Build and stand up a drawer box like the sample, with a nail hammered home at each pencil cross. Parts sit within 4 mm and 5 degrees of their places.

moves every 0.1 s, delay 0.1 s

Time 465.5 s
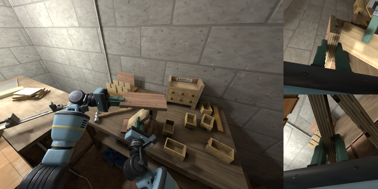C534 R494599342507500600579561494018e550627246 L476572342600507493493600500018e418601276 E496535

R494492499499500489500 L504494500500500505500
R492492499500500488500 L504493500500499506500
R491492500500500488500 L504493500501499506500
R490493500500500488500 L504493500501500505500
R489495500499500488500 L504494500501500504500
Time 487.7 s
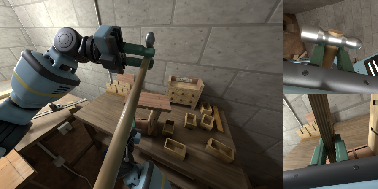C534 R483595342508500600598518492018e543624254 L503520319597510479501408460025e403559290 E496535

L493526523482504505500e511511502
L493525522483503504500e510507502
L492524522483503505500e514510502
L493525521483503505500
L494527517486502504500
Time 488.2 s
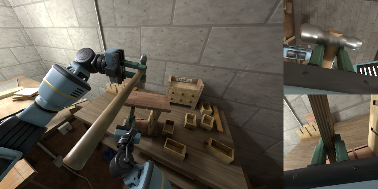C534 R483595342508500600598518492018e543624254 L499534331594510469508401492025e410565292 E496535

L495528512491501502500
L496525506496501501500
L497520502
L498510500
L499503500499499500500
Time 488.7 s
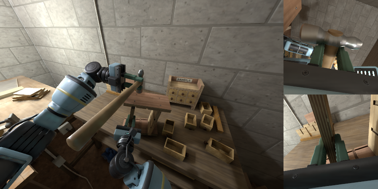C534 R483595342508500600598518492018e543624254 L496547335593509466511401503025e411570291 E496535

hold
hold
L505470498499501500500e504481506
L507455497
L500520499e498510497
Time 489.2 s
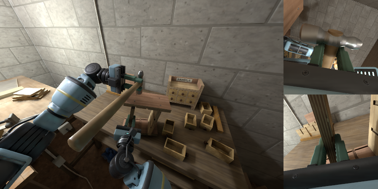C534 R483595342508500600598518492018e543623254 L497539335593508465510401504025e413564293 E496535

L490600503499500500500e491553482
L493549502e496528491
L507430499e507462513
L508446500
L496547499e495524490
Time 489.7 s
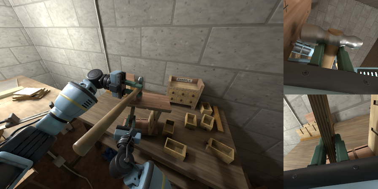C534 R483595342508500600598518492018e543623254 L498539335593508465510401504025e412565292 E496535

L490576502
L500475500e502488504
L510427499e508457516
L502495499e500497501
L491585502e492543484
